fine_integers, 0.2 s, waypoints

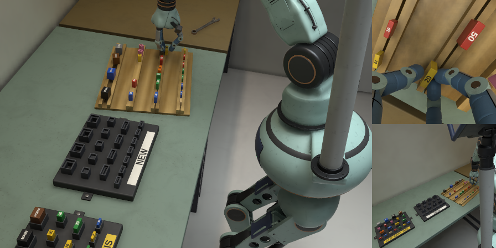R 425 -288 46, 0 0 -100, 99 16 0, 11, tips 0 -22 146, 8 5 147, -8 4 147. Base. Camera 150 1034 864, 10 -75 -65, -98 -19 7
42482,-28800,4591,20306,23948,45,1129,0,-2234,14648,809,453,14714,-816,450,14714,0,0,0

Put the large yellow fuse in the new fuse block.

42486,-28804,4594,20306,23947,45,0,0,-1750,14648,390,200,14622,-297,196,14622,-13,-9,1
